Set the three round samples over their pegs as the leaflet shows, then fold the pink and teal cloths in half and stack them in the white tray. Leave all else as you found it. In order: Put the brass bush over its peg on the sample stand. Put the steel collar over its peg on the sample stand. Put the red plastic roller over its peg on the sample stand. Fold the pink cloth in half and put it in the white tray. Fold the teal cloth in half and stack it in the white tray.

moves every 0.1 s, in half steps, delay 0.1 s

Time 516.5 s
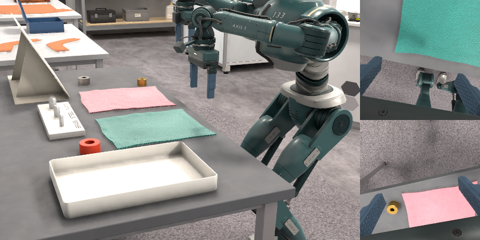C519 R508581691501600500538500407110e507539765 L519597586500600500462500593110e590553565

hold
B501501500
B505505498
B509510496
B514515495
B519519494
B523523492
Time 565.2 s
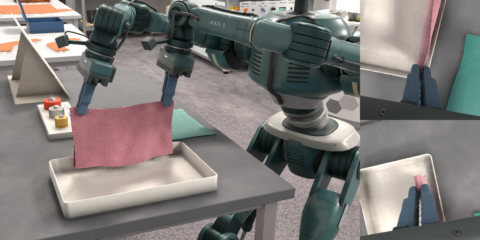C519 R447587504468594487461500592005e468542587 L494589524480598492462500592004e566541487

R517546459 L517548457e524518468
R519544457 L519546457
R519544457 L519544455
R517544457 L519544457
R517544457 L519544457
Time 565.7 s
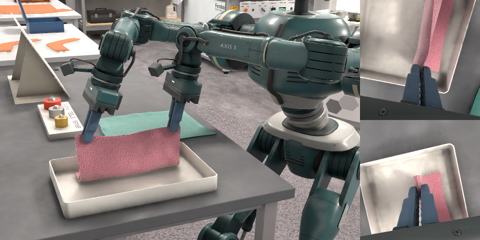C519 R452599493469594487461500592005e471548577 L499601513480598492461500592004e572547479

R517544459 L517544459
R517542459 L517544459500498498500
R515542461 L517544461
R515542461 L515540461
R514540465 L515540463
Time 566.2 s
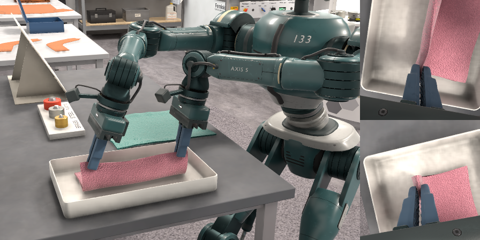C519 R456611482469594487461500592005e477554566 L504613503481598492461500592004e579554472

R514536467 L514538469
R510532473500498502500 L510534475
R508530477 L510530477e515506491
R505518488 L507518485e512504493
R502508496498500500500 Le504500498
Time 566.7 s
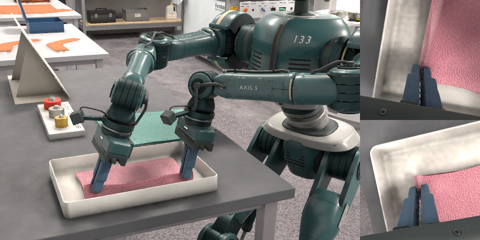C519 R459620475469594487461500592005e484560557 L507622495481598492461500592004e584559469

hold
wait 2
L500500500
hold
R498498500
hold
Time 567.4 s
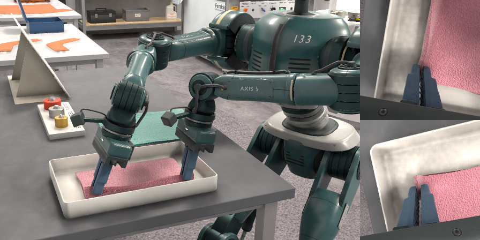C519 R459620475468594486461500592005e485561557 L507622495481598492461500592004e585559468

hold
hold
R500500498500500500517 L500500500500500500518
hold
hold
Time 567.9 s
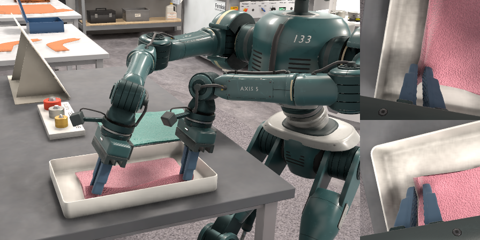C519 R459620475468594486461500592015e485561557 L507622495481598492461500592014e585559468

hold
hold
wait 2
R500472500 L500470500
R500440502 L500438502
R499406510500504500500 L502404506500504500500
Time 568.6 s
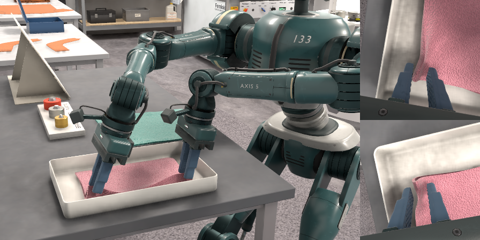C519 R459616475469594486461500592022e485560557 L507618495481598492461500592022e585558468

R496396526502510498503 L505390514500508500503
R488408563502522494500 L512402531500520500500e506446506
R481434604503532490503 L518428549500532500500
R479466630503540488500 L518462559500540500500
R482488638503544486500 L516484559500544500504
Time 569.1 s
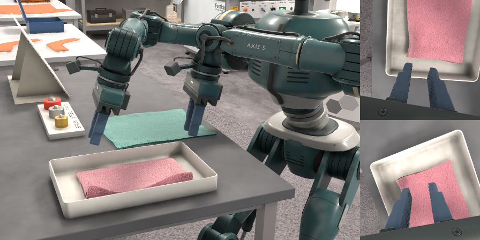C519 R456595491471595493477500597027e478547567 L510595503479598495478500597025e586546469

R486500639501544486500e446492616 L514496557500544498500
R488504643501544486504e456492619 L512500557500542498503
R492504643501542486500e465504625 L508500554500540500500
R496504641499542486503e475510624 L504502550500540500500
R500504640499542486500 L500502550500542500500
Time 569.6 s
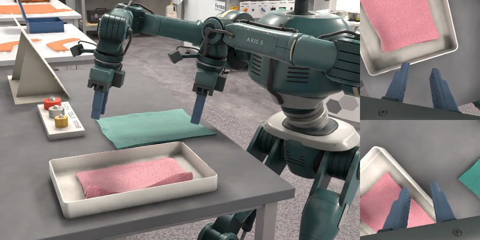C519 R453594527481598502516501599034e464545598 L513594517479598503516500599032e584546471

R504504642499542486500 L497502548502542500504
R508504640497542486500 L495500546502540500500
R510502638495542488504 L491500545500538500500
R514502639495542488500 L485500549498540500500
R518502637495540488500 L481500547500540500504
